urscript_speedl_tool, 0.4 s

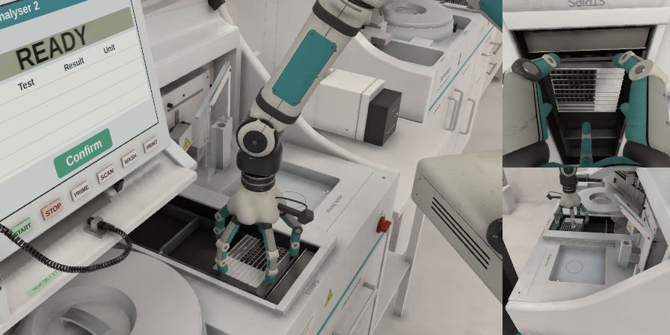R 34 729 899, 0 100 0, -100 0 -7, 131, tips 0 -74 147, 70 -22 147, 43 59 147, -43 60 147, -70 -23 147. Camera 792, 2 52 85, 100 -4 0

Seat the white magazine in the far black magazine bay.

speedl(in_tool([0.000, -0.001, 0.047, 0.00, 0.00, 0.00]), a=5)
rq_move(43)
set_thumb([0.000, 0.000, 0.000])
set_index([0.000, 0.000, 0.000])
set_middle([0.000, 0.000, 0.000])
set_ring([0.000, 0.000, 0.000])
set_little([0.000, 0.000, 0.000])
